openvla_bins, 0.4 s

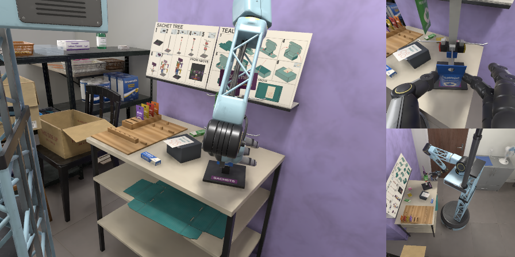R 115 72 878, 16 17 97, 97 15 -18, 52, tips 0 -39 176, 30 94 177, 0 37 178, -30 95 177. Base. Camera 552, 7 -93 -37

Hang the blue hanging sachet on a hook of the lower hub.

133 123 149 128 128 128 63 128 128 128 128 128 128 128 128 128 128 128 128 128 128 128
